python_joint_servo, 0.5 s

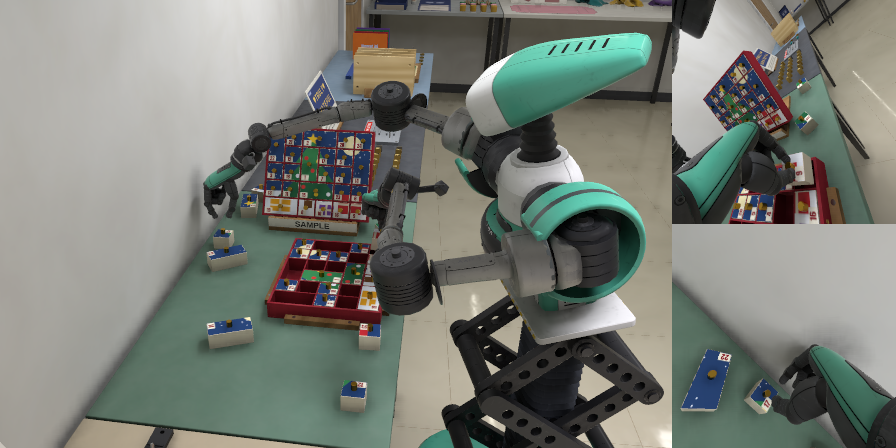R joints 115 50 -123 62 101 -40 14, 693 -409 91, 0 1 -100, 100 -5 0, 9, tips 15 30 124, 15 64 126, 7 44 74, -10 40 66, -21 39 59. L joints 87 -3 -88 103 55 -55 26, 303 -278 97, 9 -15 -99, -11 98 -15, 1, tips 15 -35 125, 16 -57 126, 7 -44 68, -10 -41 60, -21 -40 55. Torso joints 199. Base. Camera 533 1078 826, -8 -88 -46, -100 9 0
right.servo_j([2.014, 0.876, -2.139, 1.075, 1.760, -0.702, 0.243])
right.gripper.move(0.009)
right.move_thumb(0.015, 0.030, 0.124)
right.move_index(0.015, 0.064, 0.126)
right.move_middle(0.007, 0.044, 0.074)
right.move_ring(-0.010, 0.040, 0.066)
right.move_little(-0.021, 0.039, 0.059)
left.servo_j([1.520, -0.045, -1.531, 1.798, 0.965, -0.955, 0.453])
left.gripper.move(0.001)
left.move_thumb(0.015, -0.035, 0.125)
left.move_index(0.016, -0.057, 0.126)
left.move_middle(0.007, -0.044, 0.068)
left.move_ring(-0.010, -0.041, 0.060)
left.move_little(-0.021, -0.040, 0.055)
torso.move(0.199)
base.move(0.000, 0.000, 0.000)

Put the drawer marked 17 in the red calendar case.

right.servo_j([2.002, 0.872, -2.137, 1.071, 1.758, -0.692, 0.246])
right.move_thumb(0.015, 0.029, 0.124)
right.move_ring(-0.010, 0.040, 0.065)
left.servo_j([1.503, -0.032, -1.530, 1.786, 0.975, -0.926, 0.434])
left.gripper.move(0.000)
left.move_thumb(0.016, -0.042, 0.123)
left.move_index(0.017, -0.050, 0.124)
left.move_middle(0.006, -0.044, 0.068)
